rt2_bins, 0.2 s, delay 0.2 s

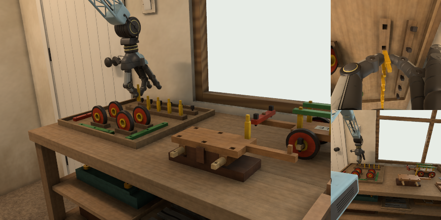R 853 220 916, 9 2 -100, 98 15 9, 5, tips 0 -14 175, 30 102 174, 0 14 177, -30 104 173. Camera 123 -890 1181, 60 76 -26, 77 -63 -6

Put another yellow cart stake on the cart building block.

0 117 91 148 127 129 130 255 128 128 128 128 128 128 128 128 128 128 128 128
